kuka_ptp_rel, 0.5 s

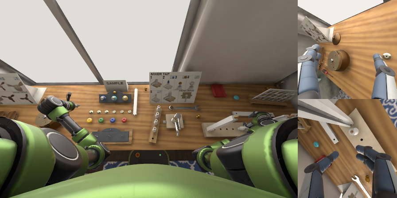R joints 68 5 107 31 -60 140, 367 -689 192, 20 -26 -95, -81 50 -31, 42, tips 0 -30 146, 12 29 146, -12 29 146. L joints 47 4 115 18 -100 33, 482 589 226, 46 63 -63, 7 -73 -68, 126, tips 0 75 145, 12 -74 147, -12 -74 147. Torso joints 701. Base. Head 0 60. Camera 150 -1 910, 47 0 -88, 0 -100 0

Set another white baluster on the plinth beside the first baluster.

R: PTP_REL {A1 -17.80, A2 -5.82, A3 16.34, A4 -11.47, A5 -11.76, A6 1.75}
R: GRIP(41.5)
